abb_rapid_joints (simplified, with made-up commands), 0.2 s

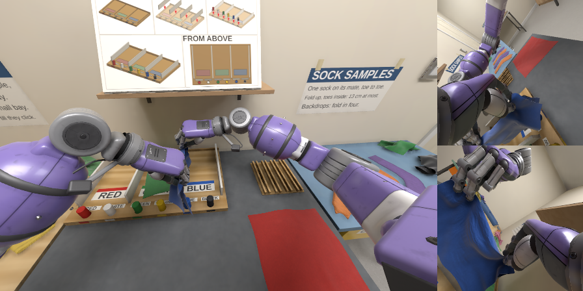R joints 79 50 -46 93 114 -41 -74, 607 -122 192, 52 42 -74, 9 84 54, 0, tips 15 34 124, 23 47 125, 7 46 124, -10 43 56. L joints 90 21 -51 106 81 -83 -46, 459 -59 188, 30 -12 -95, 38 92 0, 0, tips 19 -50 122, 24 -65 125, 5 -51 125, -10 -43 56. Torso joints 400. Base. Head -28 36. Camera 174 -41 496, 71 -38 -59, -47 -88 0
T_ROB_R: MoveAbsJ [78.8,50.0,-45.7,92.9,114.1,-40.7,-73.8], v10, fine, tool0;
T_ROB_R: g_MoveTo 0.0;
T_ROB_R: Set_thumb [15.0,34.3,124.0];
T_ROB_R: Set_index [22.6,46.8,124.6];
T_ROB_R: Set_middle [7.3,45.6,124.1];
T_ROB_R: Set_ring [-10.0,42.9,55.6];
T_ROB_L: MoveAbsJ [90.0,20.7,-51.2,106.4,80.9,-82.8,-45.8], v10, fine, tool0;
T_ROB_L: g_MoveTo 0.0;
T_ROB_L: Set_thumb [19.2,-50.1,121.5];
T_ROB_L: Set_index [23.5,-64.7,124.6];
T_ROB_L: Set_middle [4.8,-50.7,124.6];
T_ROB_L: Set_ring [-9.9,-42.8,55.6];
Set_torso [400.2];
Set_base [0.0,0.0,0.0];
Set_head [-27.9,36.1];

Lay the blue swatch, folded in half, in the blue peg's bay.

T_ROB_R: MoveAbsJ [80.9,45.2,-45.3,85.1,115.5,-43.3,-78.6], v200, fine, tool0;
T_ROB_R: Set_thumb [17.2,52.3,117.8];
T_ROB_R: Set_index [20.0,37.6,120.5];
T_ROB_R: Set_middle [5.4,39.3,120.6];
T_ROB_R: Set_ring [-9.9,42.4,55.7];
T_ROB_L: MoveAbsJ [90.8,20.3,-50.6,101.4,81.3,-82.0,-50.8], v150, fine, tool0;
T_ROB_L: g_MoveTo 0.6;
T_ROB_L: Set_thumb [17.1,-60.3,116.7];
T_ROB_L: Set_index [22.9,-60.8,123.4];
T_ROB_L: Set_middle [5.0,-43.0,120.2];
T_ROB_L: Set_ring [-9.9,-42.9,55.5];
Set_base [-0.1,0.0,0.0];
